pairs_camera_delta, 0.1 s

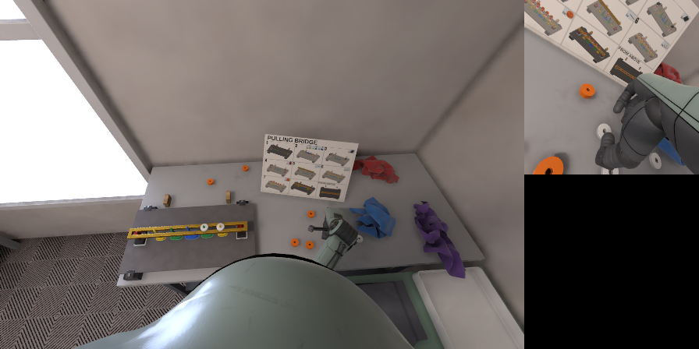R 280 232 957, -1 61 79, 31 -75 58, 25, tips 22 25 129, 22 87 130, 8 52 89, -13 48 79. Base. Head 10 53. Camera 948, 0 -61 -80

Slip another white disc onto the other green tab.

position x=+10 y=+3 z=+2 rotation rx=+0.0 ry=+0.7 rz=+0.1 grip=+1 thumb thumb_x=+0 thumb_y=+0 thumb_z=+0 index index_x=+0 index_y=+0 index_z=+0 middle middle_x=+0 middle_y=+0 middle_z=-1 ring ring_x=+0 ring_y=+0 ring_z=-1 | head pan=-0.1 tilt=+0.0
